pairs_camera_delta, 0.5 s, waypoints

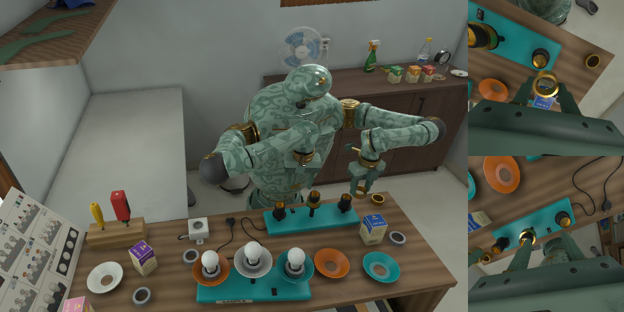R 220 98 1076, 3 79 61, -100 0 5, 58. L 442 117 1113, 3 79 61, 95 -21 22, 48. Base. Camera 949, -3 -79 -61

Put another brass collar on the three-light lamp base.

R: position x=+0 y=+0 z=-1 rotation rx=-0.1 ry=+0.0 rz=+0.2 | L: position x=-26 y=+4 z=+29 grip=-6 | base forward=+0 left=+0 turn_left=+0.0
